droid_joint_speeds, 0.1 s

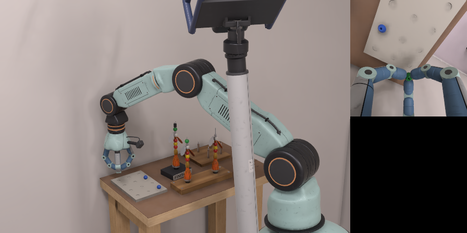R joints -19 47 66 -3 60 -69, 587 206 51, 0 0 -100, 1 100 0, 9, tips 0 -13 132, 11 6 132, -11 6 132. Torso joints 283. Base. Camera -991 1041 937, 77 -53 -36, -57 -82 -2

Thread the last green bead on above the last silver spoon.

[0.07, -0.43, 0.22, 0.02, 0.21, -0.09, 1.00, 0.000, 0.000, 0.000, 0.000, 0.000, 0.000, 0.000, 0.000, 0.000, 0.000, 0.000, 0.000, 0.00]
